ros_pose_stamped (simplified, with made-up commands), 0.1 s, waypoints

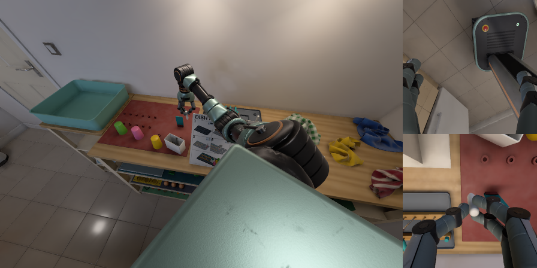R 550 -474 1055, 2 0 -100, 83 55 2, 1, tips 0 -8 145, 12 11 146, -12 9 146. L 145 259 868, -5 -4 -100, -15 -99 4, 126, tips 0 75 145, 12 -74 147, -12 -74 147. Base. Head -50 51. Camera 100 -60 1602, 40 -48 -78, -77 -64 0
right_pose: {position: {x: 0.5503, y: -0.4742, z: 1.0551}, orientation: {x: 0.472, y: 0.881, z: 0.006, w: 0.010}}
right_gripper: {position: 0.0008}
right_thumb: {thumb_x: 0.0000, thumb_y: -0.0080, thumb_z: 0.1451}
right_index: {index_x: 0.0115, index_y: 0.0112, index_z: 0.1464}
right_middle: {middle_x: -0.0115, middle_y: 0.0085, middle_z: 0.1463}
left_pose: {position: {x: 0.1450, y: 0.2587, z: 0.8675}, orientation: {x: 0.996, y: -0.078, z: -0.025, w: 0.020}}
left_gripper: {position: 0.1261}
left_thumb: {thumb_x: 0.0000, thumb_y: 0.0751, thumb_z: 0.1454}
left_index: {index_x: 0.0115, index_y: -0.0741, index_z: 0.1465}
left_middle: {middle_x: -0.0115, middle_y: -0.0741, middle_z: 0.1465}
base: {forward: 0.0000, left: 0.0000, turn_left: 0.000}
head: {pan: -0.879, tilt: 0.889}

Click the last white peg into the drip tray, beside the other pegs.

right_pose: {position: {x: 0.5204, y: -0.5279, z: 1.0521}, orientation: {x: 0.500, y: 0.866, z: 0.005, w: 0.009}}
right_gripper: {position: 0.0000}
right_thumb: {thumb_x: 0.0000, thumb_y: 0.0011, thumb_z: 0.1407}
right_index: {index_x: 0.0115, index_y: 0.0029, index_z: 0.1435}
right_middle: {middle_x: -0.0115, middle_y: 0.0026, middle_z: 0.1435}
left_pose: {position: {x: 0.1453, y: 0.2591, z: 0.8674}, orientation: {x: 0.997, y: -0.079, z: -0.019, w: 0.018}}
base: {forward: -0.0002, left: -0.0002, turn_left: 0.000}
head: {pan: -0.866, tilt: 0.888}
